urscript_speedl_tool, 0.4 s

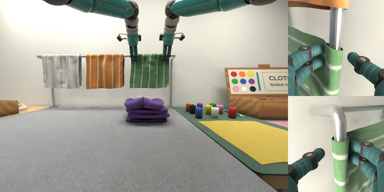R 128 -193 658, 1 58 82, -1 82 -58, 35, tips 0 -26 146, 12 26 146, -12 25 147. L -56 -191 658, 1 57 82, 0 -82 57, 36, tips 0 27 145, 12 -26 147, -12 -26 147. Base. Head 0 5. Camera 929, 0 9 100, 100 0 0

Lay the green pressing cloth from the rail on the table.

speedl(in_tool([0.000, 0.007, 0.001, 0.00, 0.00, 0.00]), a=5) # right
rq_move(213) # right
set_thumb([0.000, 0.014, 0.000]) # right
set_index([0.000, -0.010, 0.000]) # right
set_middle([0.000, -0.016, 0.000]) # right
speedl(in_tool([0.000, -0.007, 0.001, 0.00, 0.00, 0.00]), a=5) # left
rq_move(210) # left
set_thumb([0.000, -0.014, 0.000]) # left
set_index([0.000, 0.013, 0.000]) # left
set_middle([0.000, 0.013, 0.000]) # left
set_base([0.000, 0.000, 0.000])
set_head([0.00, 0.00])
